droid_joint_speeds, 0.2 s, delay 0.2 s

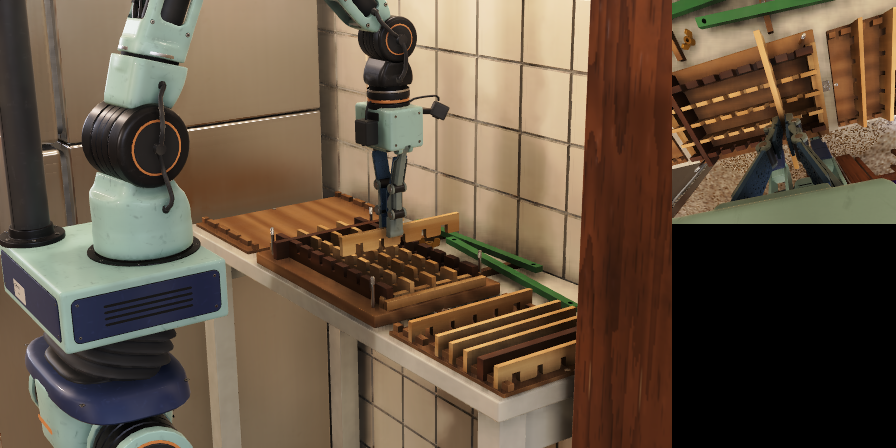R joints -8 17 -10 121 3 42 -4, 425 -7 113, 0 -1 -100, 0 -100 1, 7. Torso joints 424. Base. Camera -465 -1295 590, 50 81 -29, 85 -53 -3

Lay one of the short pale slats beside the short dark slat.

[-0.42, 0.08, 0.14, -0.13, -0.05, 0.05, 0.60, 1.00, 0.000, 0.000, 0.000, 0.00]
